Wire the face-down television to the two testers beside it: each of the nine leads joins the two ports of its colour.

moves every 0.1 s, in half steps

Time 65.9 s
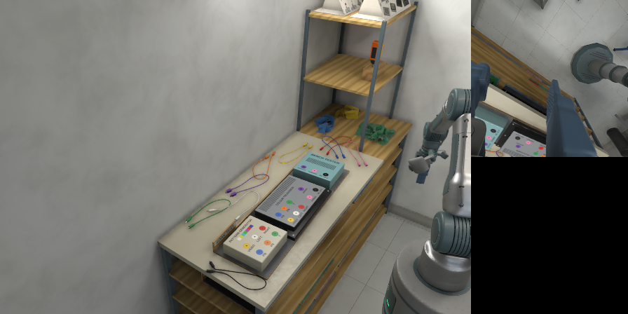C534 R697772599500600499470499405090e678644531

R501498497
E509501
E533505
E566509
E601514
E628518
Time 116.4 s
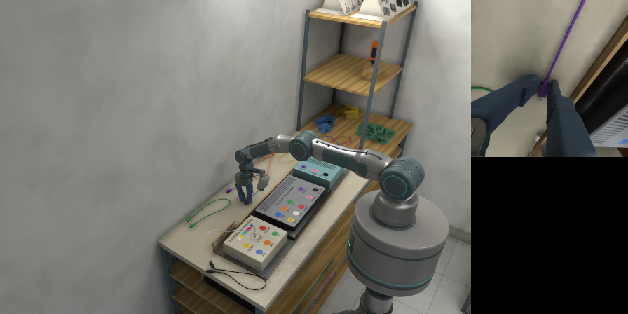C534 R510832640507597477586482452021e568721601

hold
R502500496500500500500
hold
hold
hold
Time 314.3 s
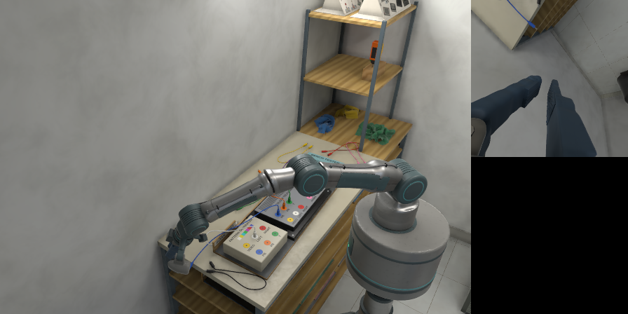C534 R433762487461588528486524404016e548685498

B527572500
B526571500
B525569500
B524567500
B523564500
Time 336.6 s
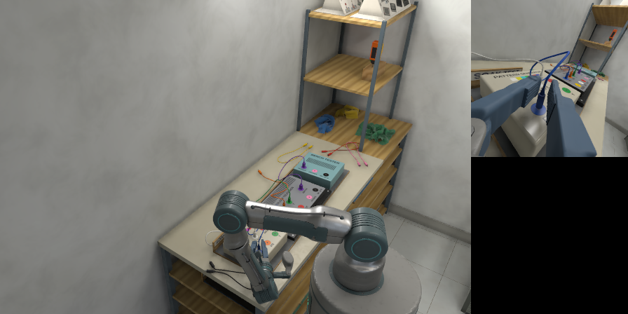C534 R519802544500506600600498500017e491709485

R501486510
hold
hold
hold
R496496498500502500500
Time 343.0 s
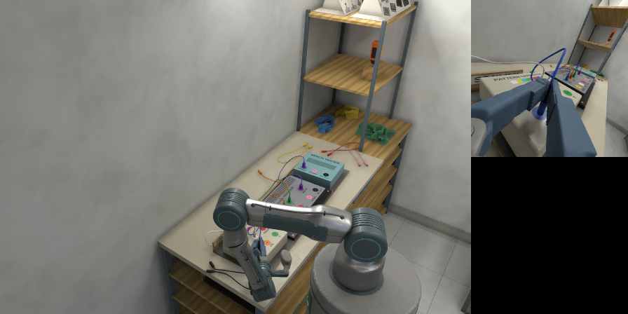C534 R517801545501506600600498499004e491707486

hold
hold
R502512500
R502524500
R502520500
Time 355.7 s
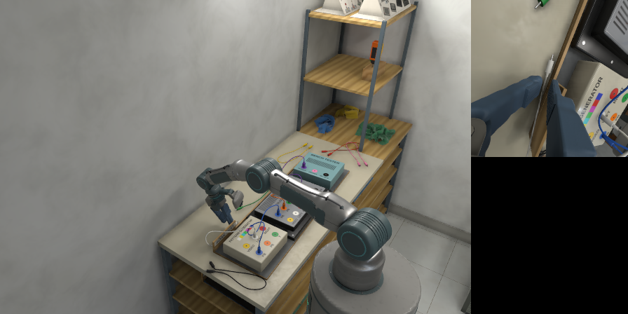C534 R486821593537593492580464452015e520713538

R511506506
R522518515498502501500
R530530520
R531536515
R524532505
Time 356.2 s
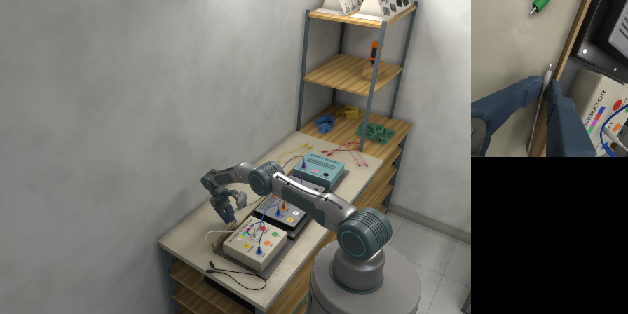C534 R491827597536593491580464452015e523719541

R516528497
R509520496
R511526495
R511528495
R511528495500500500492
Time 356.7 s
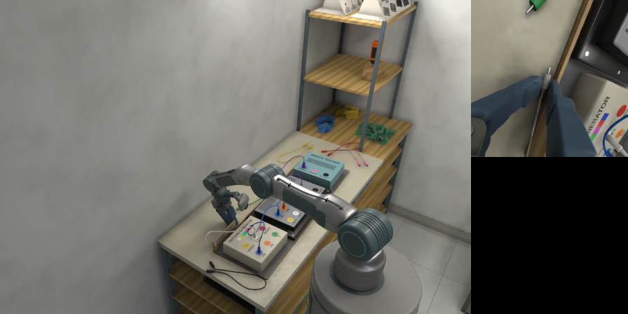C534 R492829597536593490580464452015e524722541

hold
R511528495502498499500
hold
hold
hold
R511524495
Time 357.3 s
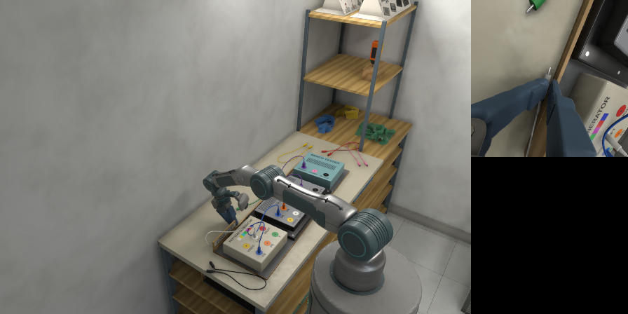C534 R492829597536593489580464452004e524723541

R511514495
R511498495
R511464495502502504500
R510428493501504506500
R502406495497508512500
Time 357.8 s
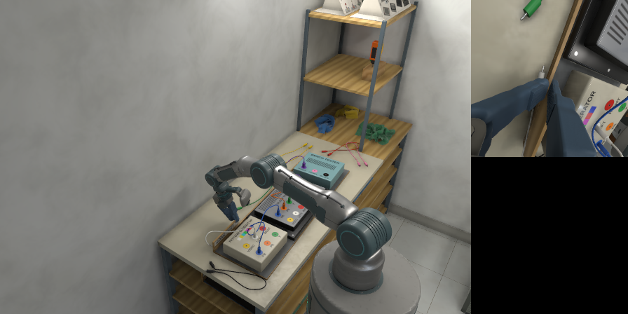C534 R493820597533594489580466451004e525711542

R498418492494510516500
R498450496
hold
hold
hold
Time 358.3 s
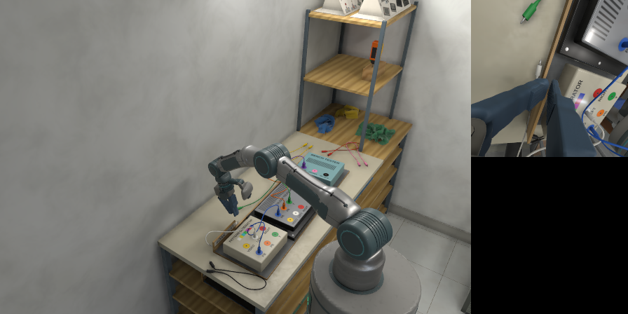C534 R492812596526595485580470448004e527700543

R508496502504492500511
R513496507510482497500
R514496509512476496500
R511496508511478495500
R509496507507486497500
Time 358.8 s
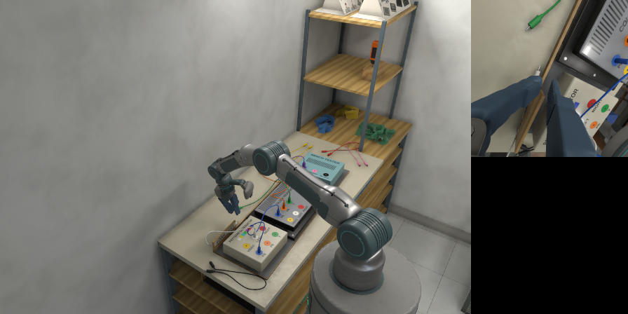C534 R495812599530595496586471459015e526696541

hold
hold
hold
R501496496
B506499500
B512498500
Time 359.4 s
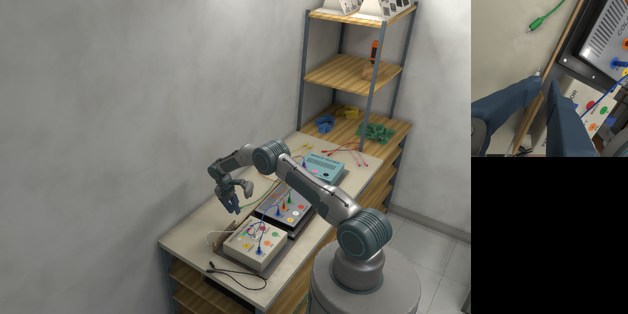C534 R494811599530595497587471460015e526695541

B514497500
hold
hold
hold
hold
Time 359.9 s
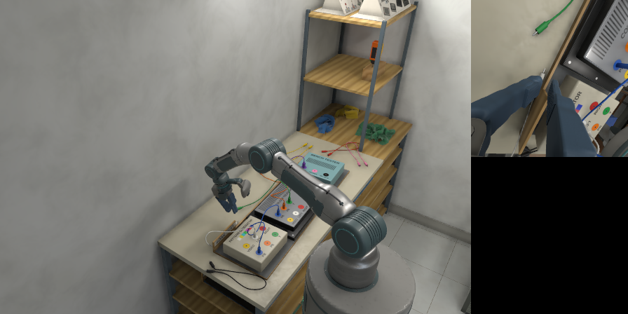C534 R492812601530595497587471460015e523695543

hold
hold
hold
hold
R506512504502496499500
R510528509504494499500
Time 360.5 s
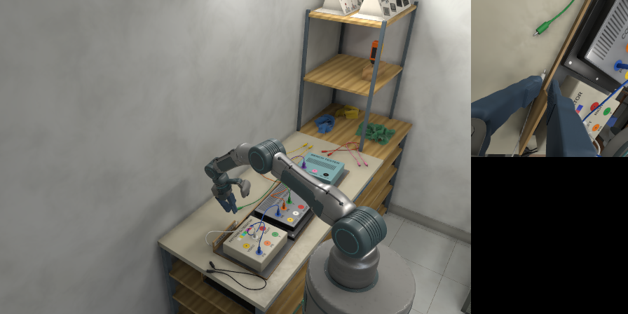C534 R491813601531595498587471460015e522696543

R510542511504492499500
R507536508506492498500
R505524503
hold
hold
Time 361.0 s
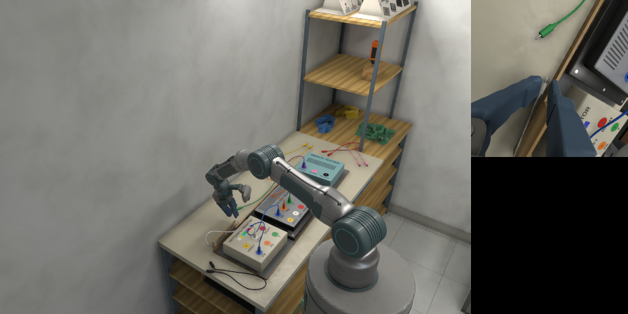C534 R493821604532595502589471464015e522702544

hold
R512510507
R521526517
R521536517
R511534509
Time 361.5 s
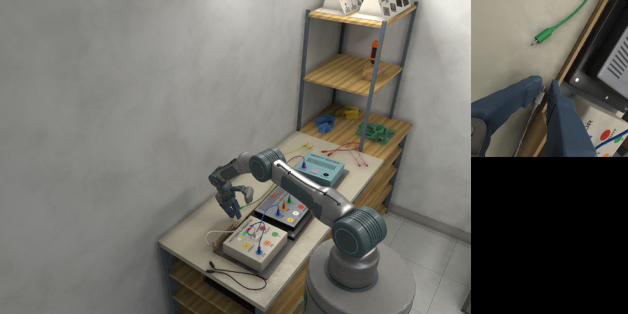C534 R496826607532595502588471464015e523706546

R504530499
R499522498
R494512502
R487504504501500502500
R483500505501500504500
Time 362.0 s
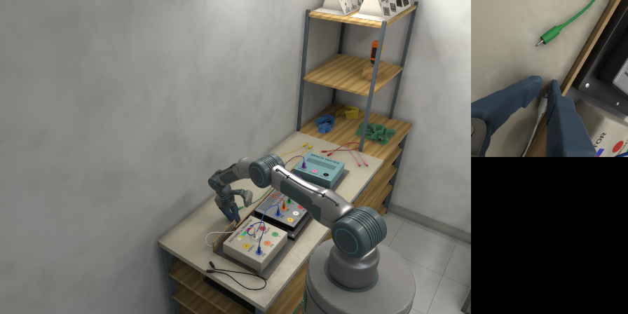C534 R494831608531595502589471464015e523713546

R479496508504500505500
R485488506
R490480501
R492470488500500500500
R492464473498502499500
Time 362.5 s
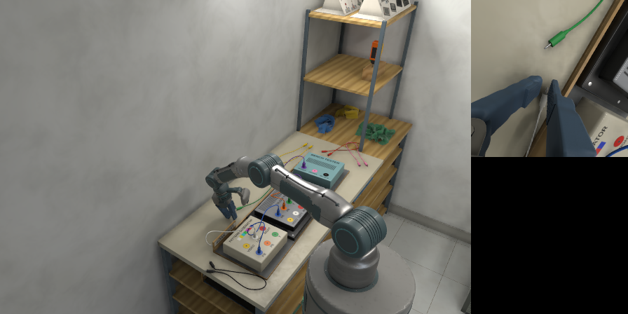C534 R490827608530595503589473463015e522713546

R485464455494504493500
R479470442491504490500
R476478440491504490500
R480480447493504492500
R490486467
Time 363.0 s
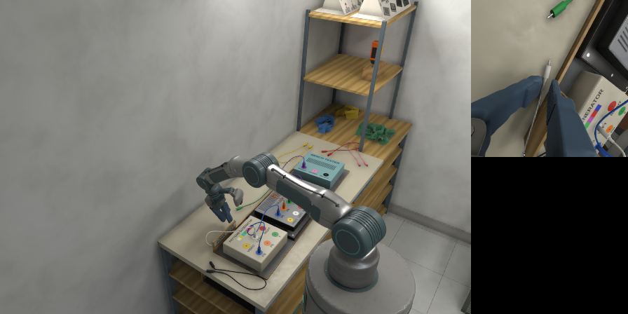C534 R485821595537593496586465462015e517708541

hold
hold
hold
hold
hold
R508508506498498501500
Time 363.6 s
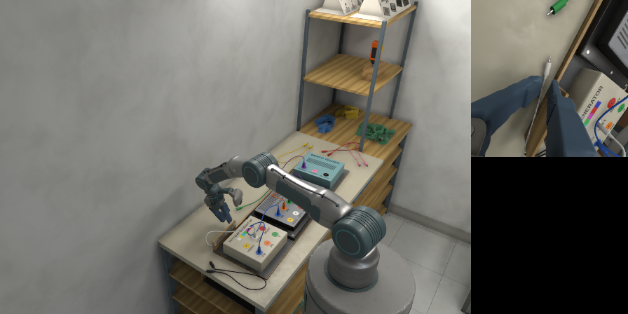C534 R485821595537593496585464462015e517708540

R517520514498496501500
R521532517498496501500
R520534511500496500500
R516532504
R512526499
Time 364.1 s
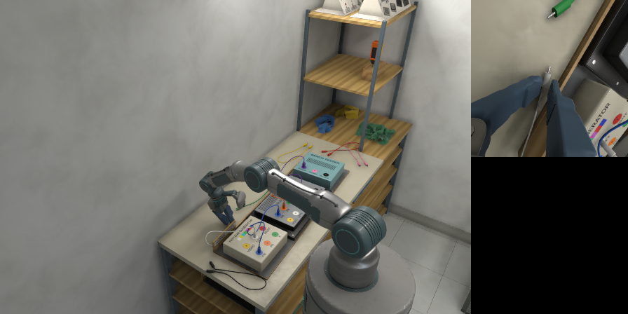C534 R489829598537593495586464465015e519716542

R510518497
R508514498
hold
hold
R503504497500500500492
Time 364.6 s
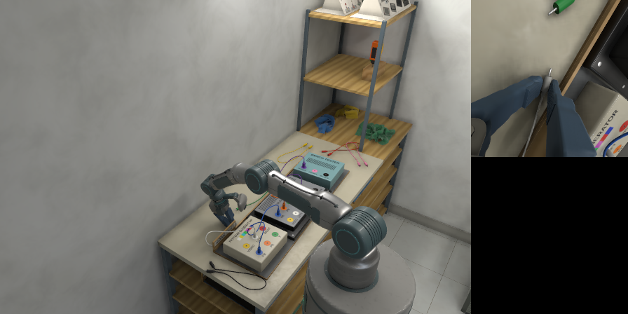C534 R490832598536593496587464465014e519718543

hold
hold
hold
hold
hold
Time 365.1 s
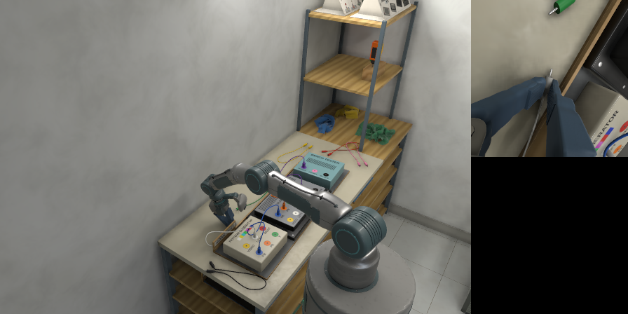C534 R490832598537593495587464465009e519718543

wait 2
R507496496
R509484496
R512460497
R510432497499502504500
R507418496496506509500
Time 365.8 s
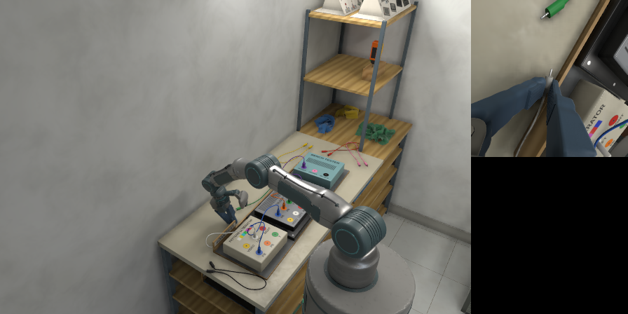C534 R491826598536593495587465465009e520709543

R503418495493512514500
R501438496492512515500
R501466497
hold
hold
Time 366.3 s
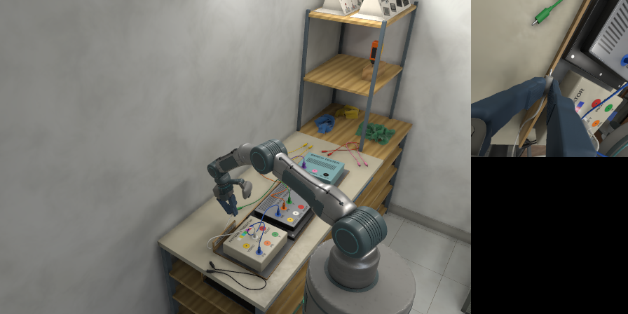C534 R491814598527596489587471461009e524697545

hold
hold
E492500
E472500
E450500
E441500
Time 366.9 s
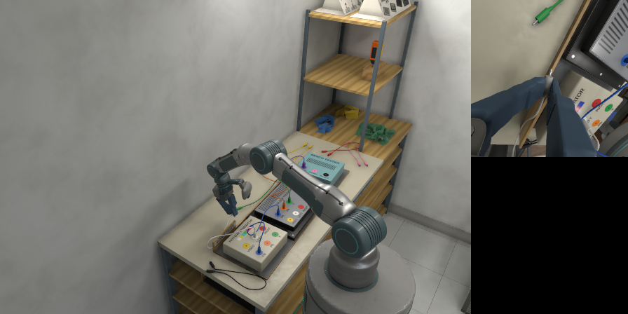C534 R491814598527596489587471461009e524697545

E452500
hold
hold
hold
hold
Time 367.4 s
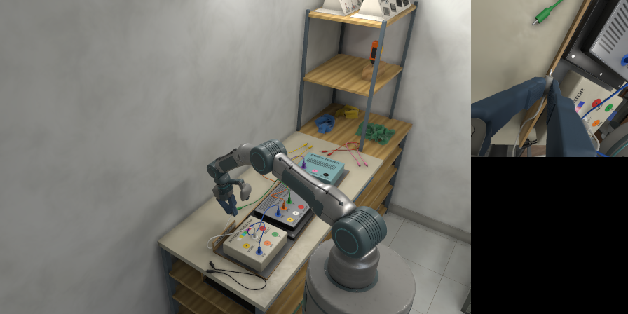C534 R491814598527596489587471461009e524697545

hold
hold
R500472496498502505500
R502442495496508511500
R505404496489516520500
R510384493485524529500
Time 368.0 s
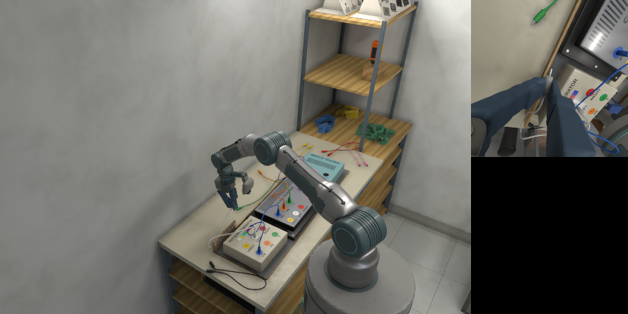C534 R491801598517597483587477455009e528688545

R516368496482528539500
R524364493478532542500
R537366495477532546500
R551372496476532546500
R569384497476534544500
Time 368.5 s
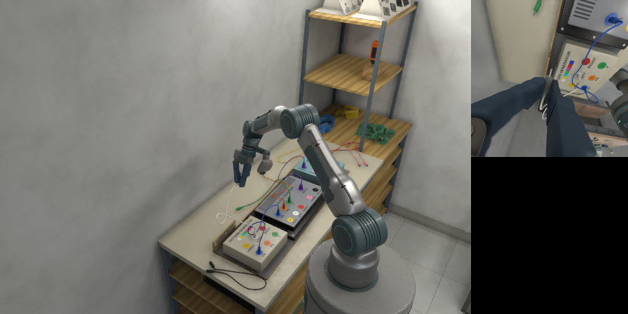C534 R500768597473591467576498435009e549662544

R587400498476534543500
R605422498476532544500
R617444501478532545500
R625470503478532545500
R626492502477532543500
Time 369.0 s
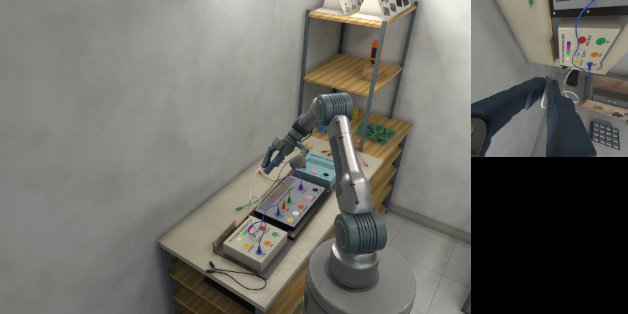C534 R528754598432565466551509415008e577651545

R624516503475532544500
R618538504477532545500
R605562504479532544500
R590582502479532543500
R569600503478530541500
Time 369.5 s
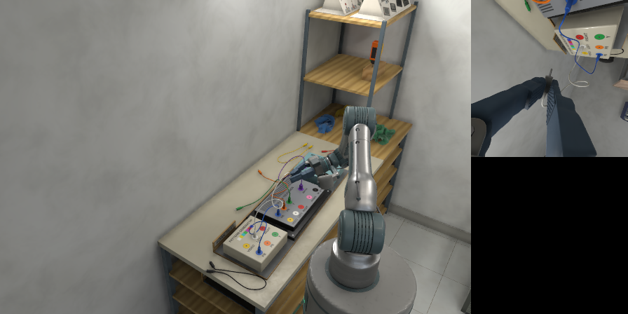C534 R554768600406527481521505402008e603670556

R554612503481526535500
R536618500488520526500
R523616498492512516500
R513596498497506508500
R506572499
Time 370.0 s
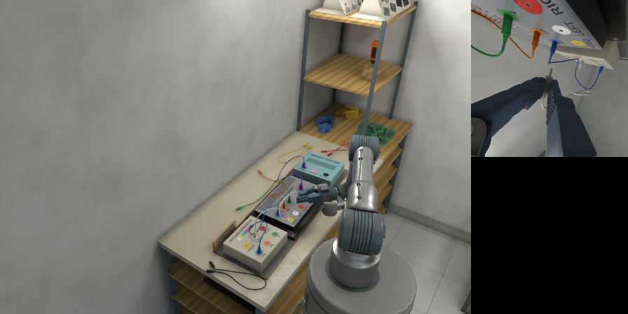C534 R562796601401509491509499400008e615704564

R502536498
R500512498
hold
hold
hold
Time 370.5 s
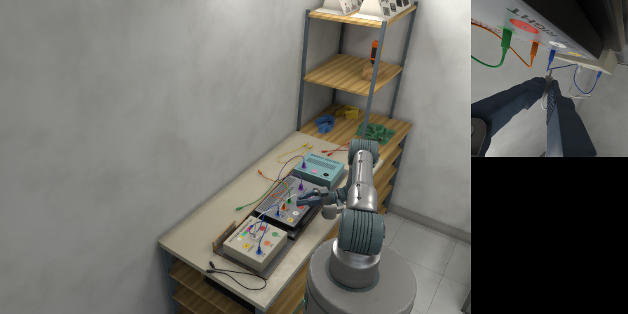C534 R562799601401510491509499400008e615708564

hold
R500498498
hold
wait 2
R498508498
R496520498
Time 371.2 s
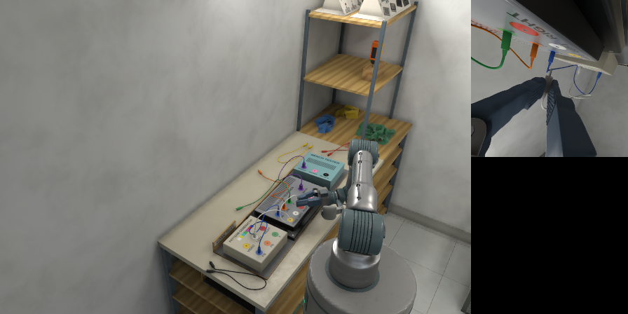C534 R562801601401510491509499400008e615709564

R496530498
R496532498
R498530498
R498526498
R500518498
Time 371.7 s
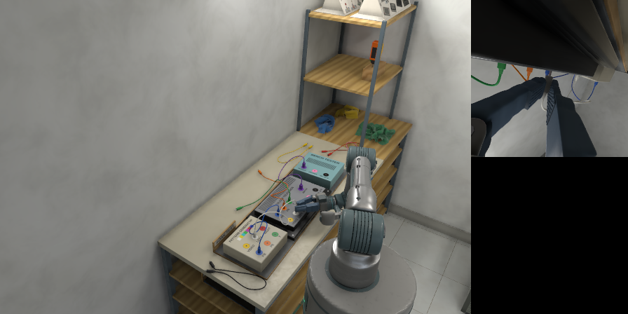C534 R561809601401510491509499400008e614717565

R500512498
hold
hold
hold
R500506498
R500512498
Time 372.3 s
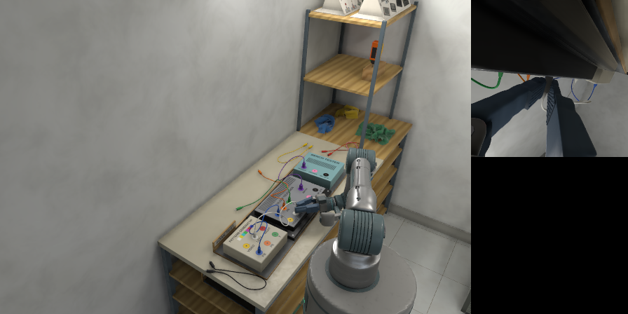C534 R561810601401509491509499400008e614719565

R500518498
R500518498
R500522498
R500524498
R500520498
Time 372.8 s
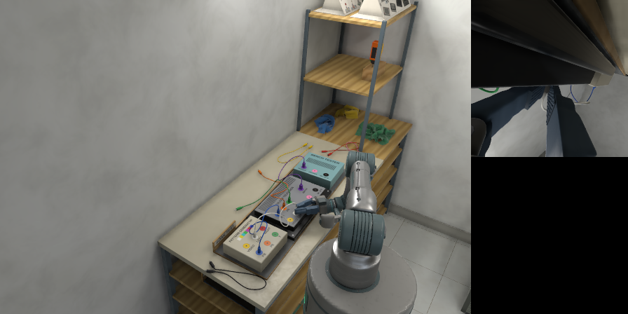C534 R561812601401508491509500400008e614723564

hold
hold
R500506498
R500494498
R500490498
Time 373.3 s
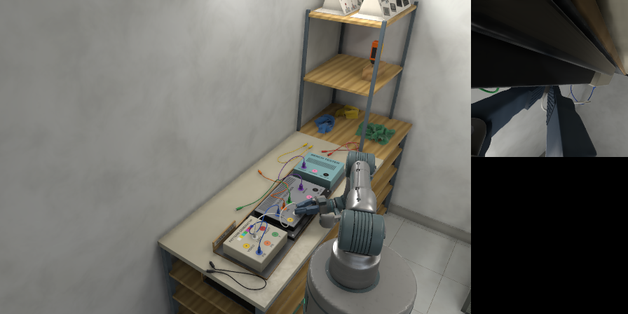C534 R561812601401508491509499400008e614722564

hold
hold
hold
hold
hold
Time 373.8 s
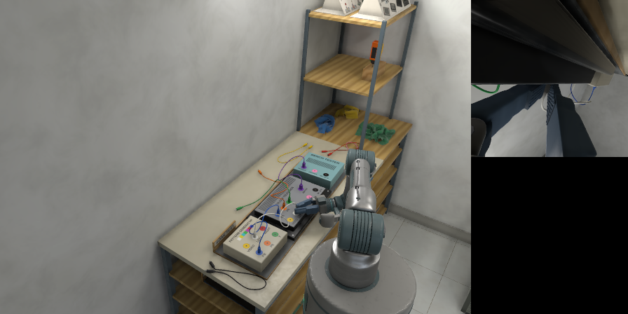C534 R561812601401510491509499400008e614720565

hold
R502502498
R502512498
R502514498
R500512498500502500508
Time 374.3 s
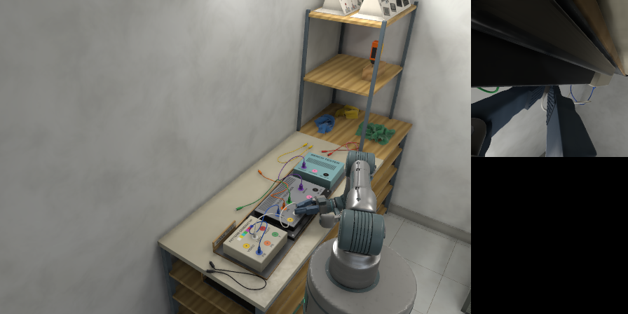C534 R561812601401509491509499400008e614722565

R500506498
R502500498
R512494497
R526488495500500498500
R542478495500498496500
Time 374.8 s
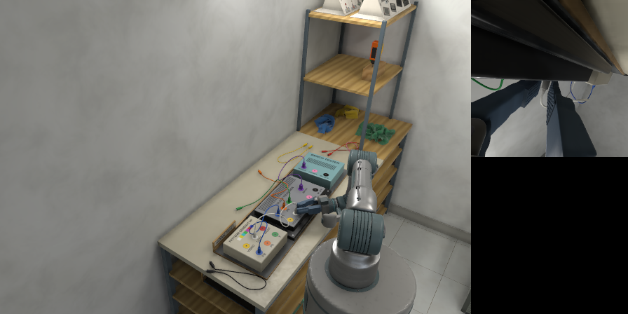C534 R564811601401510492508499400016e616721564

R550466497502496490500
R540458497506490476500
R524456496509484463500
R509456495507478450500
R503460494507478444500
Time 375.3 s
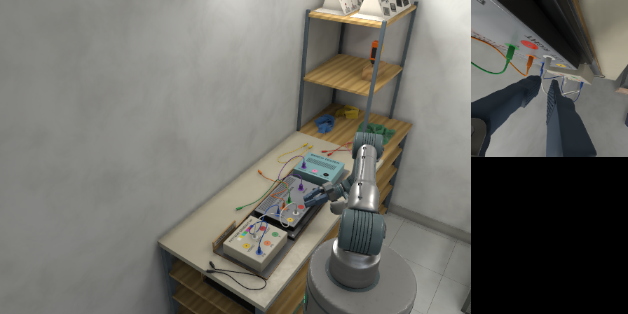C534 R572801601409538482520500402016e617700563

R503460495506478442500
R503460495508480442500
R502458499511482443500
R500456498514482444500
R502454499519482445500
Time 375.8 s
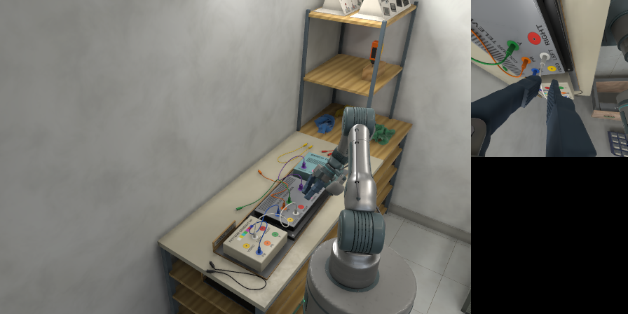C534 R572791600442578475534495406016e602671556

R503452499523484446500
R502442501523492451500
R499430502523500457500
R497408501516520470500
R494396500509540482500
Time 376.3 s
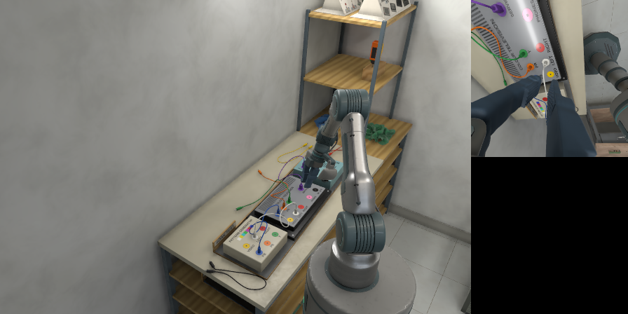C534 R572774601474596491530500404016e588646541

R494400498503546492500
R494422499501538496500
R496456499500522500500
R498482498
hold
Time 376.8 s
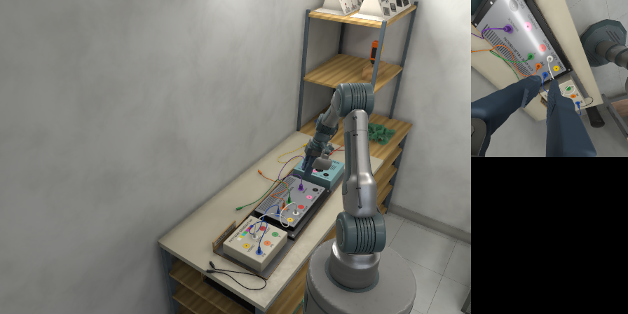C534 R570761601475597498507500400016e587636530

hold
R480488495500496498500
R456480493498492496500
R423472490496486494500
R401474488495480491500
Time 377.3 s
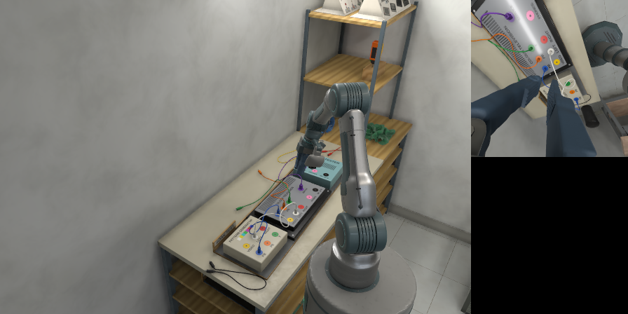C534 R559757600479598495514498401016e582635529

R389478489493478489500
R390486489492476489500
R411490489493480493500
R436494491495486495500
R469496493
